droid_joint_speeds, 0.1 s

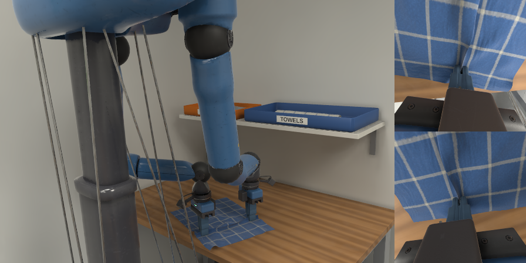R joints -24 9 73 0 -82 -137, 450 -54 13, 1 0 -100, 34 94 1, 3. L joints -50 -13 97 0 -84 30, 252 11 14, 0 0 -100, -34 -94 0, 2. Torso joints 764. Camera -565 -805 623, 69 69 -20, 70 -71 -5

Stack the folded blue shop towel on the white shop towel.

[-0.01, -0.02, 0.09, 0.00, -0.07, 0.01, 0.94, 0.02, -0.01, 0.07, 0.00, -0.06, -0.02, 1.00, 0.000]
